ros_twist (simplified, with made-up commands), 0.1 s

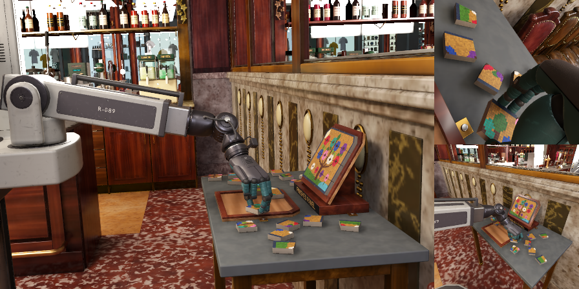R 612 -169 51, 2 -1 -100, 41 -91 2, 40, tips 15 17 122, 24 71 123, 6 72 123, -8 28 66, -16 31 57. Base. Camera 320 -1303 410, 16 97 -16, 98 -17 -4

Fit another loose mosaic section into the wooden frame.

twist: {linear: {x: 0.137, y: 0.211, z: -0.008}, angular: {x: -0.05, y: -0.03, z: 1.38}}
gripper: {position: 0.025}
thumb: {thumb_x: 0.000, thumb_y: 0.000, thumb_z: 0.000}
index: {index_x: 0.000, index_y: 0.000, index_z: 0.000}
middle: {middle_x: 0.000, middle_y: 0.000, middle_z: 0.000}
ring: {ring_x: 0.002, ring_y: 0.002, ring_z: -0.015}
little: {little_x: 0.000, little_y: 0.000, little_z: 0.000}
cmd_vel: {linear: {x: 0.000, y: 0.000}, angular: {z: 0.00}}
